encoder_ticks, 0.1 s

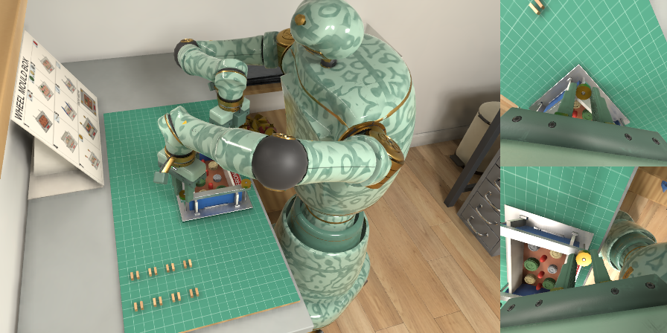R joints 94 25 -71 134 145 -137 -141, 347 -79 91, 0 0 -100, -85 -52 0, 25. L joints 135 21 -121 101 138 -80 127, 507 90 89, 0 0 -100, 59 -81 0, 26. Torso joints 201. Base. Camera 598 775 867, -25 -67 -70, -95 29 6
3114,2332,1245,3573,3696,484,439,25,3582,2288,671,3202,3622,1134,3489,26,201,0,0,2048

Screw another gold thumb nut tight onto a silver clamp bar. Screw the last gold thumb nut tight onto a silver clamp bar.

3182,2350,1180,3575,3637,604,710,0,3519,2318,752,3201,3594,1056,3193,0,201,0,0,2048
